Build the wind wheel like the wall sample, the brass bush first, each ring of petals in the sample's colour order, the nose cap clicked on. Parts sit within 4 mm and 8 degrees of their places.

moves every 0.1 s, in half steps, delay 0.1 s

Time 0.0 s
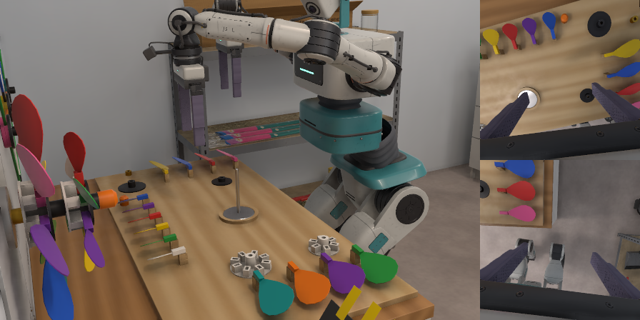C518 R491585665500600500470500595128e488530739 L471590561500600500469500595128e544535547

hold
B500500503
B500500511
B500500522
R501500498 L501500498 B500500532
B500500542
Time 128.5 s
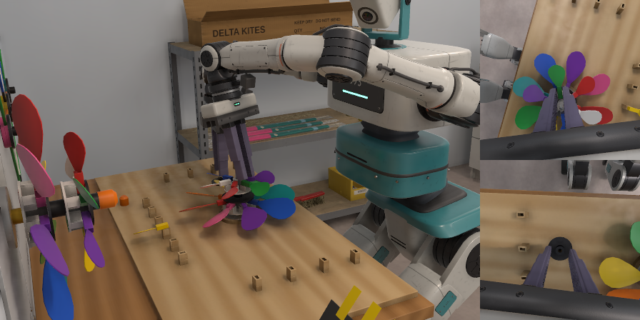C518 R485623589500600500530500405036e496559663 L502603529518597482431500428013e549534495

L459488478500550500500
L437496468500576500500e493504514
L422500462500594500500e495508509
L417500460500604500500e496512500
L415502460500608500500e496514492
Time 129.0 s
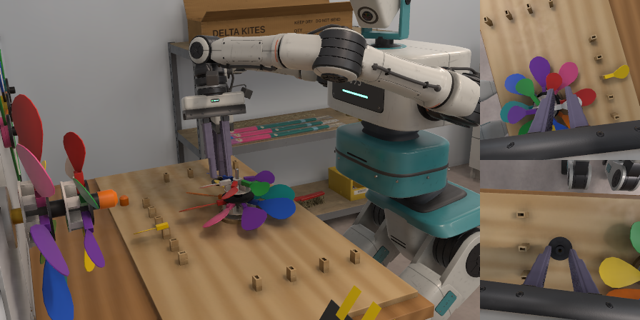C518 R485623589500600500530500405036e496558663 L485601521502597475400500493022e547536498

L414502462502608501500e499516487
L413510463502606501500
L415522466499604502500
L426548470499594502500
L441570476499578502500
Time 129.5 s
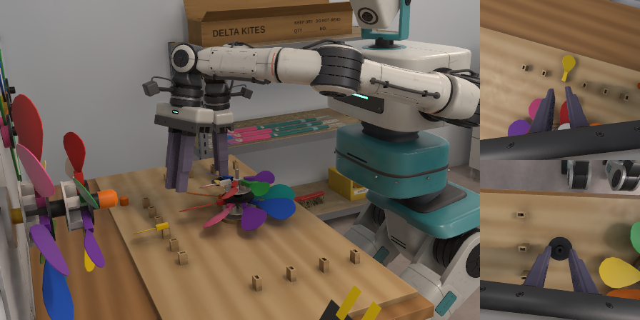C518 R485623589500600500530500405036e496559663 L462607511481597485438500578022e545544495

L461566485499550502500
L481546493499524502500
L494522500
L500508500500502500500
hold
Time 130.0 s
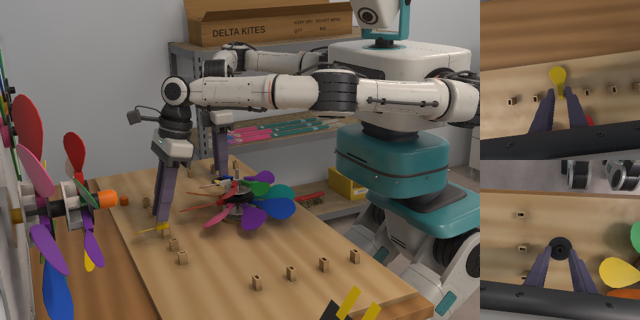C518 R485623589500600500530500405036e496559663 L457618509477597490459500591022e544552494

hold
L500508500500502500500
L500516500
L500520500
L500518500
L502514501
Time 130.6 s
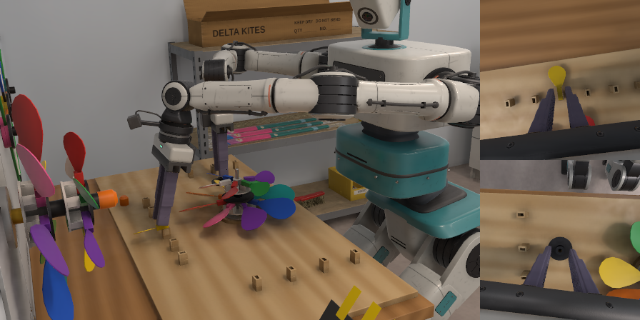C518 R485623589500600500530500405036e496559663 L457621509477597490460500592022e544553493

L500508500
hold
hold
hold
L500500500502502501486
hold
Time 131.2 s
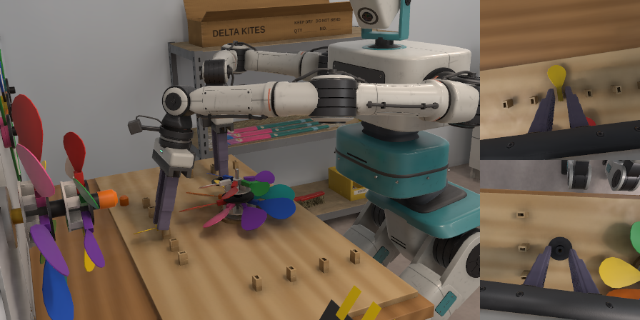C518 R485623589500600500530500405036e496559663 L457623509477597490460500592022e544554493

L500500500500500500500
hold
hold
hold
hold
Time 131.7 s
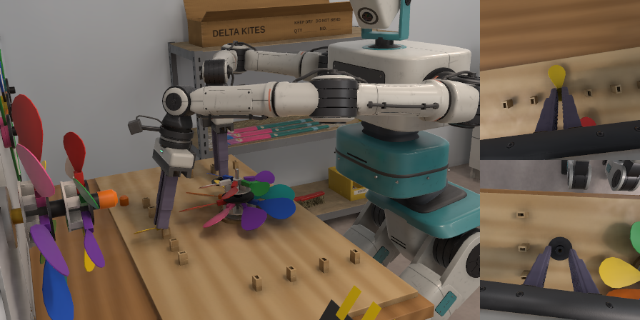C518 R485623589500600500530500405036e496559663 L457623509477597490460500592008e544554493

L500500500
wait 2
L500484500
L502464501500496500500
L507434505504484501500
L513412511511466500500
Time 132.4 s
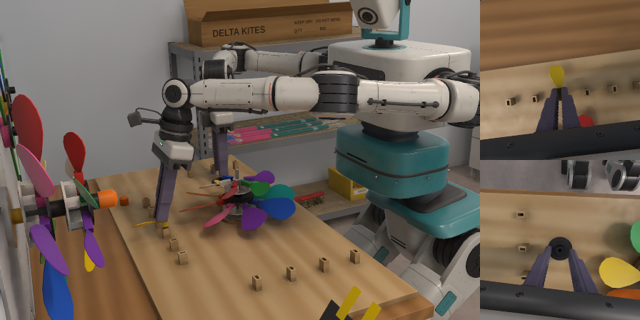C518 R485623589500600500530500405036e496559663 L457615510477597490455498589008e544550493

L523404517519440501500
L531414525526418499500
L534438528529406498500
L536464530529400496500
L536480529528396493500
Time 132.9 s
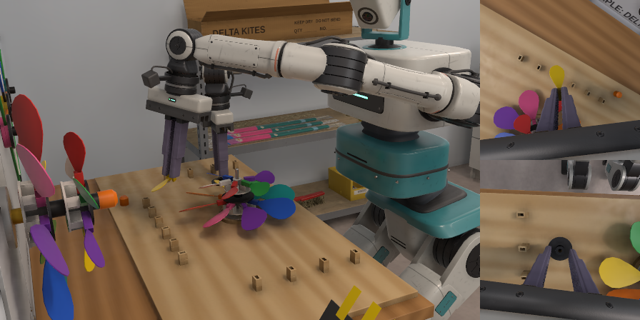C518 R485623589500600500530500405036e496559663 L466595516483598498406484531008e547540493

L537488527527396491500e513480488
L538490529525398490500
L538490529523396489500
L538492531522396487500
L536492529521396484500
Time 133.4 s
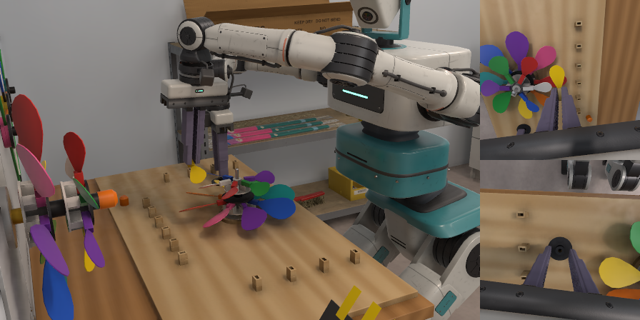C518 R485623589500600500530500405036e496559663 L476592524490599507423497436008e551535489

L536496529520396482500
L536498529518396479500
L536498529515398476500
L538498531514398475500e512482496
L538500531512398474500e515478495
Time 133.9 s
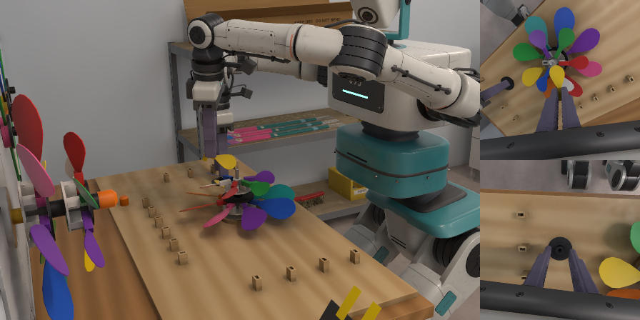C518 R485623589500600500530500405036e496559663 L486591533498599517512517402008e554532486

L536502529510398472500e513482494
L537504527509398469500e513482494
L536510529507400469500
L534524528505408470500
L530540522504422472500
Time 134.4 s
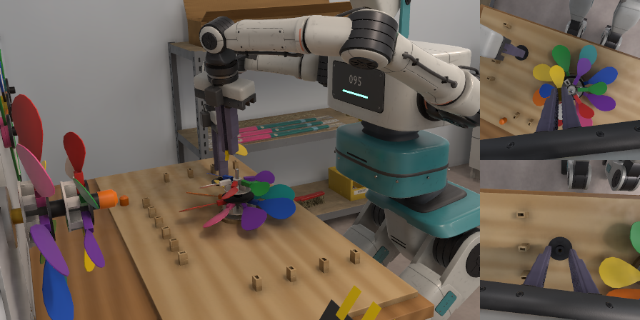C518 R485623589500600500530500405036e496558663 L496594540504597526589508455008e558527484

L519548513503448480500
L510546508502474490500
L505530504501490496500
hold
L500500500500500500500
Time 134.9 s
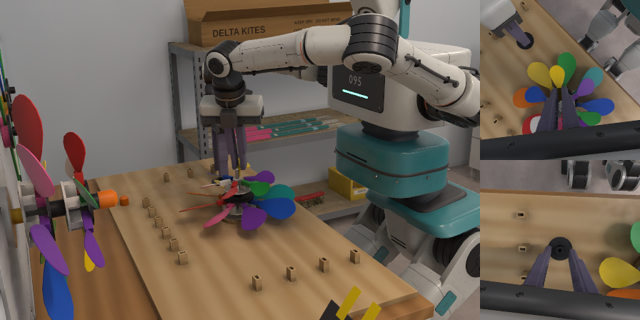C518 R485623589500600500530500405036e496558663 L499603542507595529598499480008e557529483

hold
R500502500
R500510500 L498504499
R500520500499502502500 L498508499502500501500
R500524500 L499510502
R500522500 L500510500
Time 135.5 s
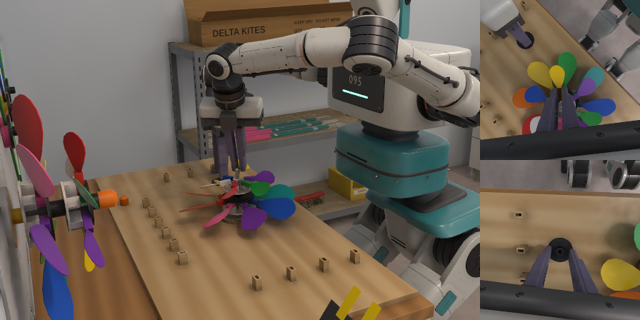C518 R485627589500600500529500404036e496560664 L499604543506595530598500480008e557530482

R500516500 L500512500
R500508500500500500476 L500514500
L500514500
R500502500 L500512500
hold
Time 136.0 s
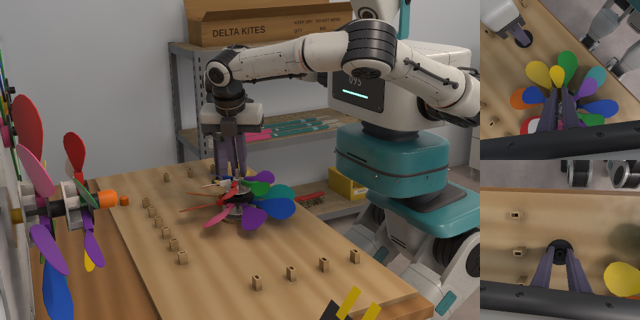C518 R485629589499600500529500404018e496561664 L499608543507595530598500480008e557531482

L500502500
hold
hold
hold
hold
L500500500500500500506
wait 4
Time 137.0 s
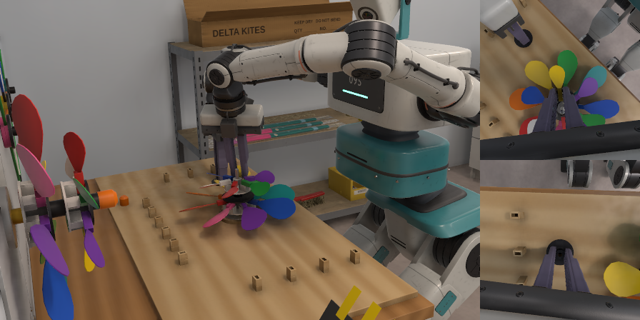C518 R485629589499600500529500404018e496561664 L499608543506595530598500480014e557531482

hold
R500486500 L500484500
R501468498 L501466498
R502442488 L502452494
R506420472 L507450488
R513406443 L519468460496500500500
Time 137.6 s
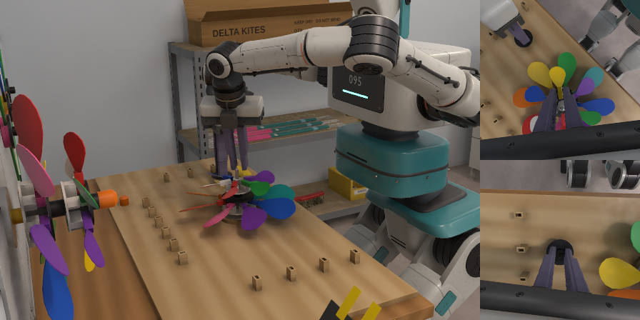C518 R486620587499600500529500404018e495556661 L499600542506595530598500480014e559528482

R519406415 L534490432491500501540
R522420395e482448395 L546498404489500502540
R526438386e489452387 L555500388486500503540e573482442
R526462384 L557502382486500503540e579486444
R526484384 L557502382487500501525
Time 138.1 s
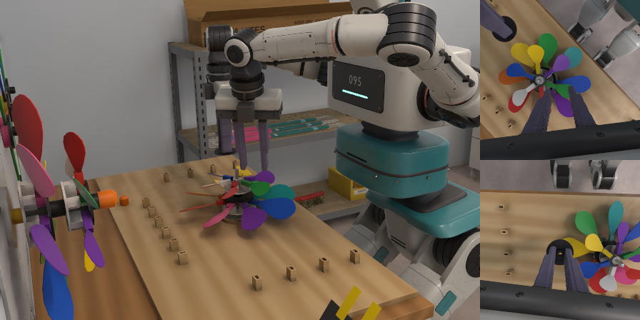C518 R492598561500600501529501404018e491544631 L511597518504598520598501480054e576523467

R524498389 L557502382487500501500
R520502401 L557500382485500501500
R515502426 L559500383485500501500
R508502456 L556504384485500501500
R503500480 L553516394487500501500
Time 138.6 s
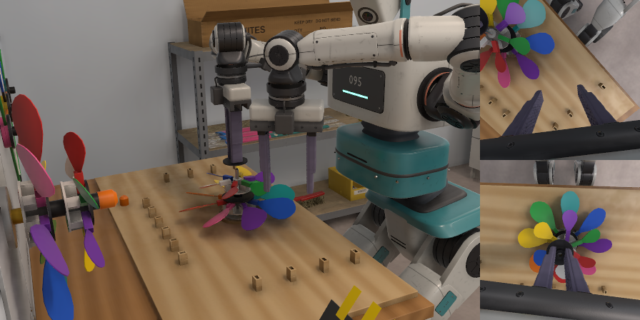C518 R497597536500600501529501404018e495543609 L527598486501600508598500481070e599527454

R502500494498500499500 L544530410489500502500e557542468
R500500500 L529538440491500501500
L514536469
L504522489496500499500
L501506496
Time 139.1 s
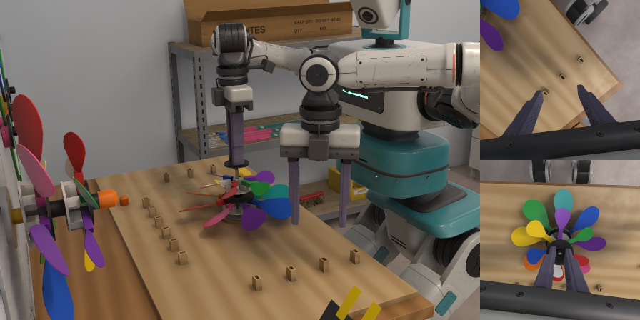C518 R498597534500600499529500404018e495543609 L535606468500600501598500480070e608535449

L500500500
hold
hold
R501506503499500502500
R502512505497500503500
R500512504
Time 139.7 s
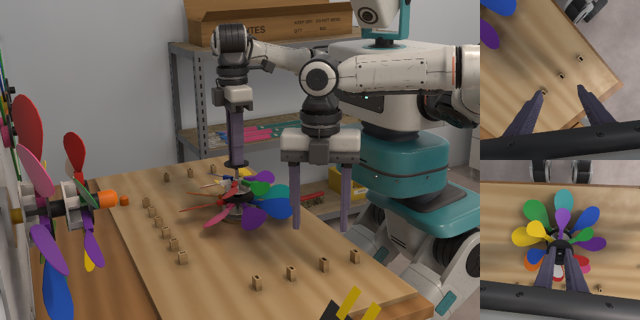C518 R498598535499600499529499404018e494543610 L535606468500600500598500480070e608535449

R499514502
R500526500
R500536500
R500532500
R500516500502500501520
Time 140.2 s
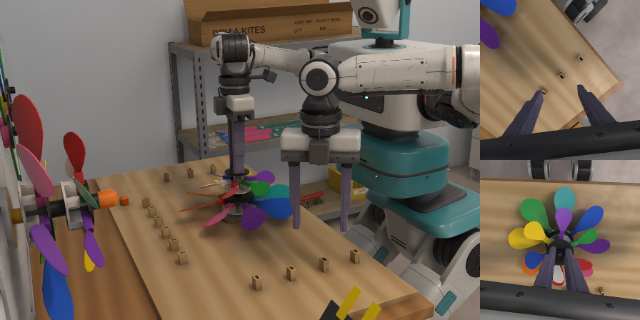C518 R498605535499600498529499404018e493546611 L535606468500600500598500480070e608535449

hold
R500502500500500500500
hold
hold
hold
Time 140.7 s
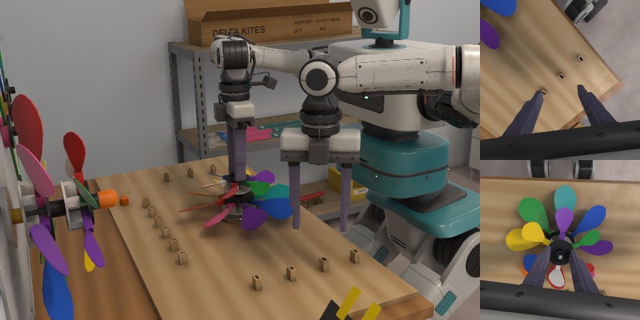C518 R498606535498600498529499404038e493547611 L535606468500600500598500480070e608535449

hold
hold
hold
R500482500
R497464501
R480456508
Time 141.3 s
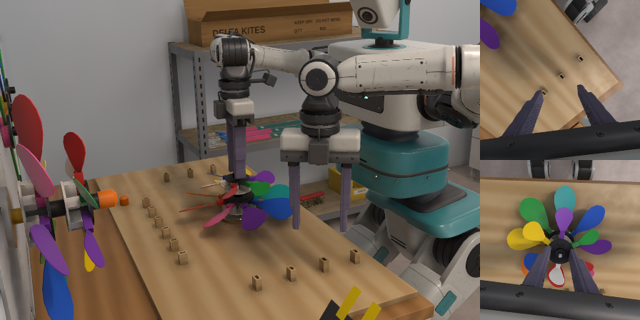C518 R497602535498600499529499404038e493545610 L535606468500600500598500480070e608535449

R456458514499502502500
R423474524498506506500
R394492533499508508500
R377500537499508508500
R373502538499508508500
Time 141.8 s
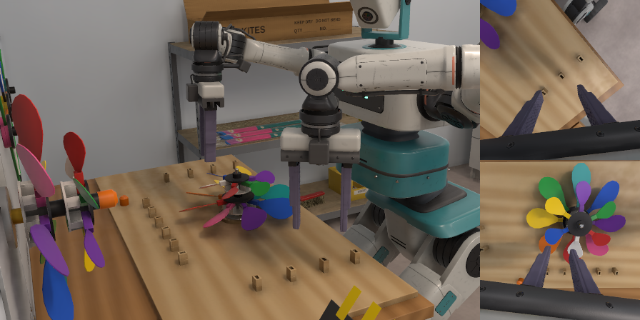C518 R474596542494600498524499403038e492543616 L535606468500600500598500480070e608535449

R372502540499510508500
R372508540499510508500
R371534537498508510500
R375562537498508510500
R389584533499508508500
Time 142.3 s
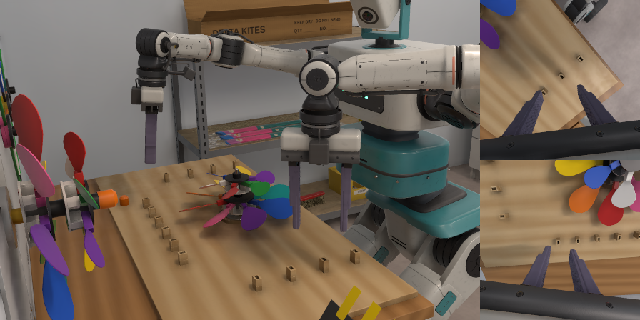C518 R440604553487599497516500401038e491549615 L535606468500600500598500480070e608535449

R412594525499506508500
R446578514
R475550504
R492522499500500504500
R498508499
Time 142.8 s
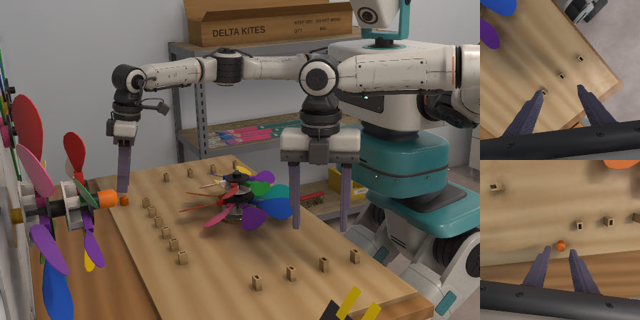C518 R426620557483599498513500401038e491557612 L535606468500600500598500480070e608535449

hold
hold
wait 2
R501514498
R501528496
R501534498
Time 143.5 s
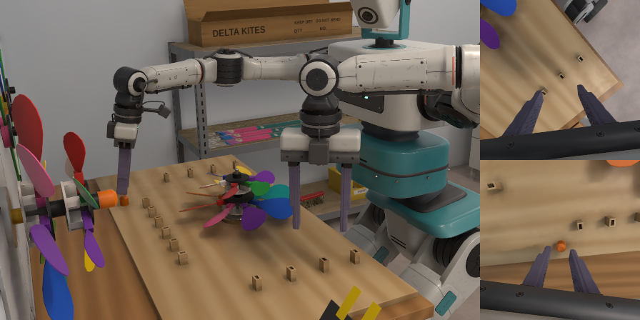C518 R426623557483598498513500401038e491559612 L535606468500600500598500480070e608535449

R501532498
R500522500
R500510500
hold
hold
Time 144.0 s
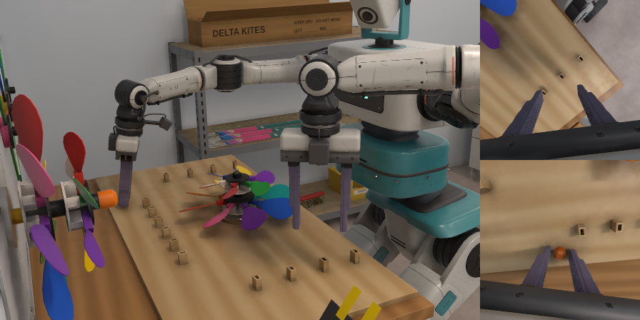C518 R426628557483598498513500401038e491561612 L535606468500600500598500480070e608535449

R500500500500502500462
hold
hold
hold
hold
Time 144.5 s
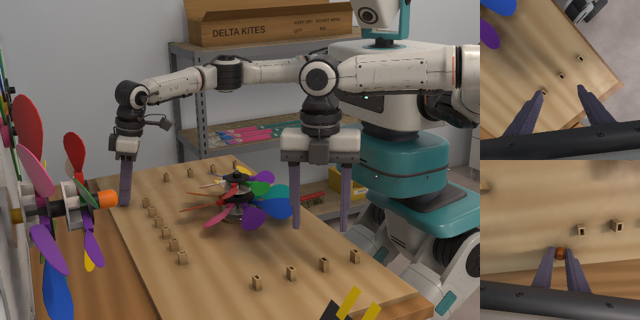C518 R426628557483598498512500401021e491561612 L535606468500600500598500480070e608535449

hold
R500484500
R503464499
R517436496
R533414491
R565402481
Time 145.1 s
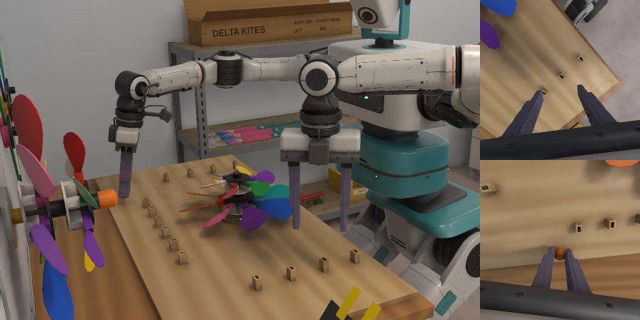C518 R429618556482598498512500401021e491555614 L535606468500600500598500480070e608535449

R593404473
R611422467
R618444465499500497500e507460515
R622472464
R622492464
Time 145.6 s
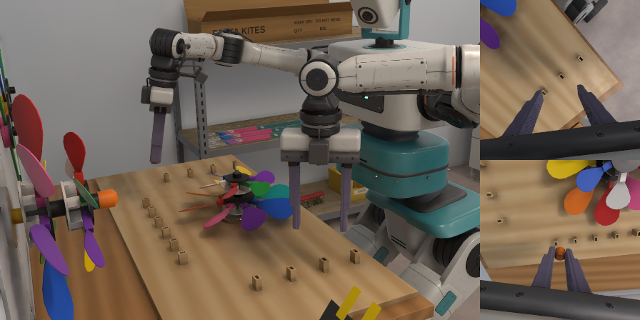C518 R456597548481598497512499401021e492543620 L535606468500600500598500480070e608535449

R621500462501500498500
R621502462
R616502464
R606502467498500499500
R579500476
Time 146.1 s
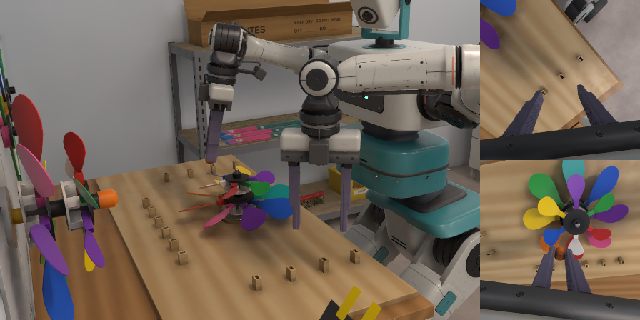C518 R489597538481598497512500401021e494540613 L535606468500600500598500480070e608535449

R548500486
R522502493
hold
hold
hold
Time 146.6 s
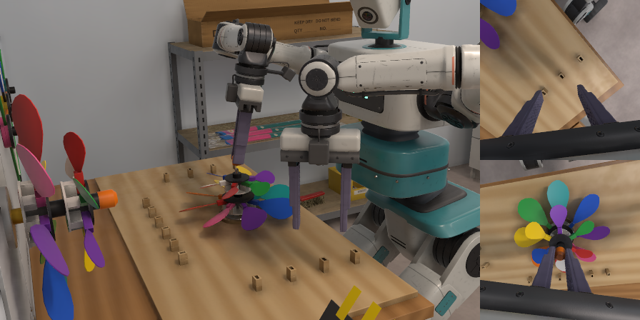C518 R498597535482598497512499401021e495539611 L535606468500600500598500480070e608535449

R498506499503500497500
R497512497504500495500
R499514497
R500512500
R500514500
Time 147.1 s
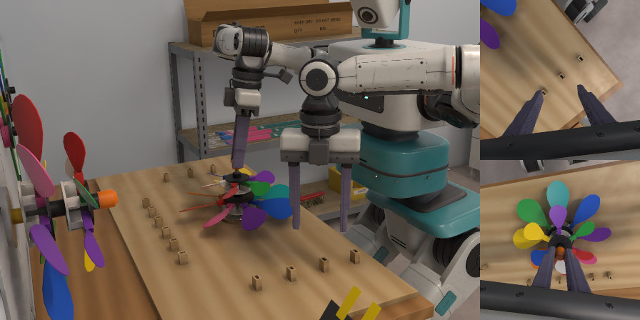C518 R498600535484599498512500401021e495541609 L535606468500600500598500480070e608535449

R500516500
R500518500
R500518500
R500522500
R500528500
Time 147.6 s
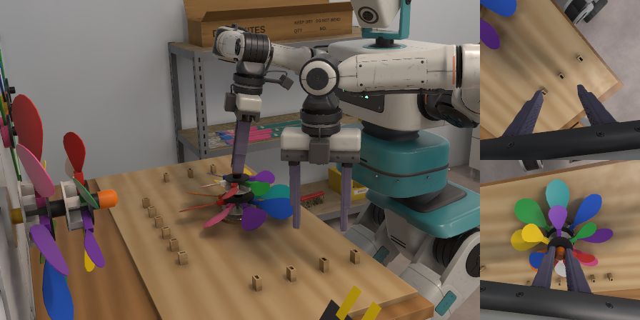C518 R498602535483598498512500401021e494542610 L535606468500600500598500480070e608535449

R500528500
hold
hold
R500516500
R500504500
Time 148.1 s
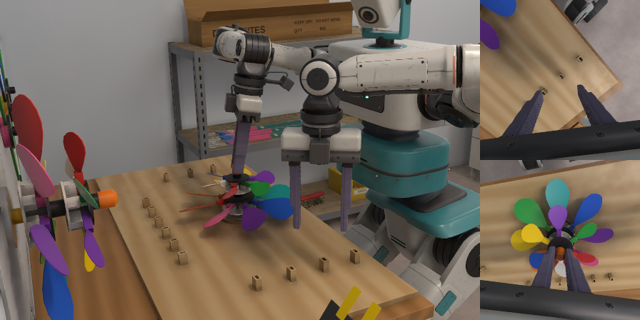C518 R498602535483598498512500401021e494542610 L535606468500600500598500480070e608535449

R500498500
R500492500
hold
hold
hold
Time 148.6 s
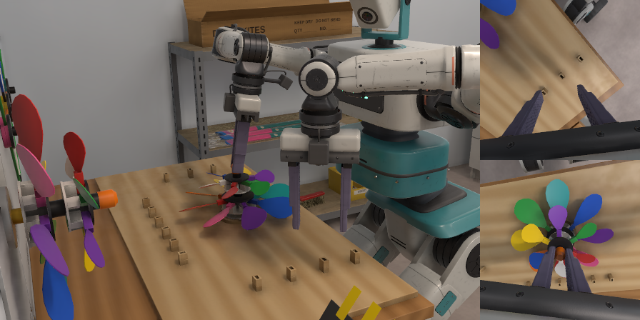C518 R497602535484599498512500401021e494542610 L535606468500600500598500480070e608535449

hold
R500498500
R500502500500500500519
hold
R502500501
hold
R500500500
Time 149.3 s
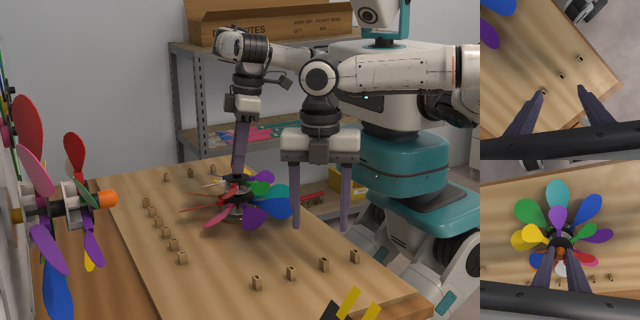C518 R498602535484599498512500401040e494542610 L535606468500600500598500480070e608535449

hold
hold
hold
R500484500
R501464503500500500520
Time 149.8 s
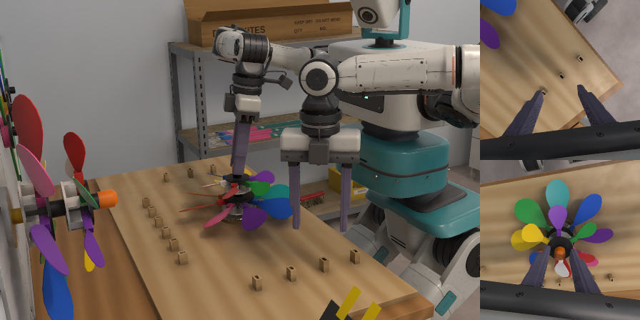C518 R497601535484599498512500401040e495541609 L535606468500600500598500480070e608535449

R511440515
R519424529500500500530
R529424543e512454532
R535434549e517442540
R530456541e515454533
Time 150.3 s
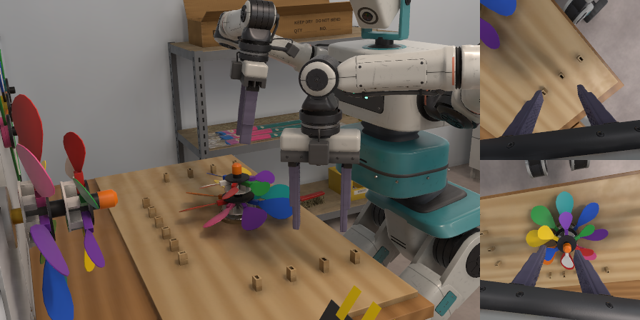C518 R504582543484599498512500401070e498530617 L535606468500600500598500480070e608535449

R520476527
R508492514
hold
hold
hold
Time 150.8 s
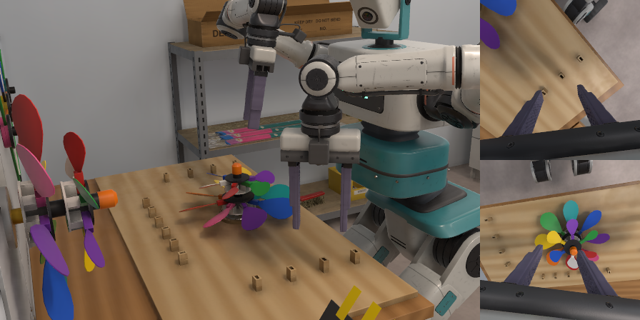C518 R506579547484599498512500401070e499527620 L535606468500600500598500480070e608535449

hold
hold
hold
hold
hold
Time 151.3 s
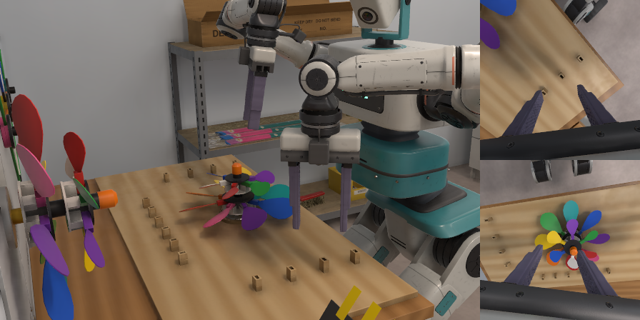C518 R506579547484599498512500401070e499527620 L535606468500600500598500480070e608535449

hold
hold
hold
hold
hold
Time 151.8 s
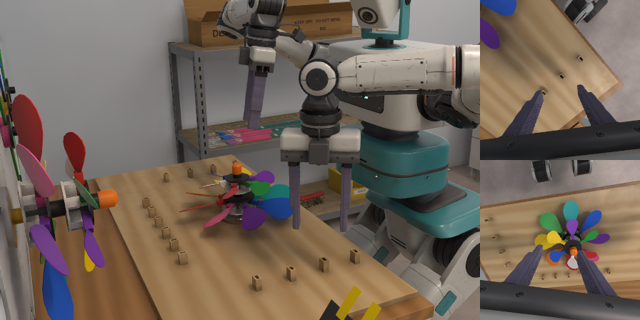C518 R506579547484599498512500401070e498527620 L535606468500600500598500480070e608535449

done
